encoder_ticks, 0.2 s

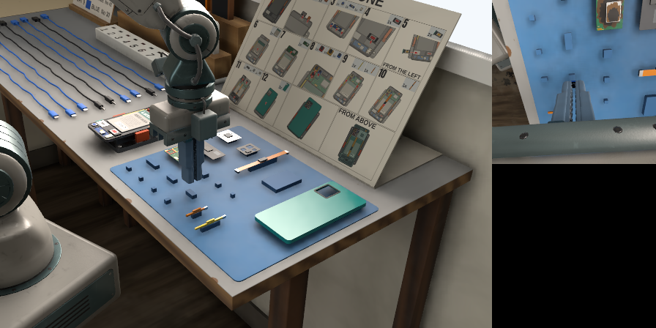R joints 32 -6 -8 137 -1 48 67, 277 -190 41, 1 0 -100, 95 -30 1, 4. Torso joints 389. Camera -329 -668 509, 73 46 -50, 55 -84 3
2418,1983,1954,3611,2037,2593,2816,4,389

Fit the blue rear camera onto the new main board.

2387,1970,1996,3593,2041,2625,2885,0,389
